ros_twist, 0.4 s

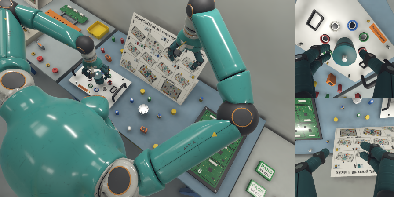R 471 -143 322, 0 0 -100, 0 100 0, 66, tips 0 -42 146, 12 41 147, -12 41 146. L 314 222 71, 0 0 -100, -66 75 0, 62, tips 0 40 145, 12 -39 146, -12 -39 146. Base. Camera 36 -278 897, 36 24 -90, 59 -81 2

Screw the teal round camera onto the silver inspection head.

right_twist: {linear: {x: 0.000, y: 0.000, z: 0.000}, angular: {x: 0.00, y: 0.00, z: 0.00}}
right_gripper: {position: 0.066}
right_thumb: {thumb_x: 0.000, thumb_y: 0.000, thumb_z: 0.000}
right_index: {index_x: 0.000, index_y: 0.000, index_z: 0.000}
right_middle: {middle_x: 0.000, middle_y: 0.000, middle_z: 0.000}
left_twist: {linear: {x: -0.003, y: -0.003, z: 0.001}, angular: {x: 0.00, y: 0.00, z: 2.13}}
left_gripper: {position: 0.063}
left_thumb: {thumb_x: 0.000, thumb_y: 0.000, thumb_z: 0.000}
left_index: {index_x: 0.000, index_y: 0.000, index_z: 0.000}
left_middle: {middle_x: 0.000, middle_y: 0.000, middle_z: 0.000}
cmd_vel: {linear: {x: 0.000, y: 0.000}, angular: {z: 0.000}}
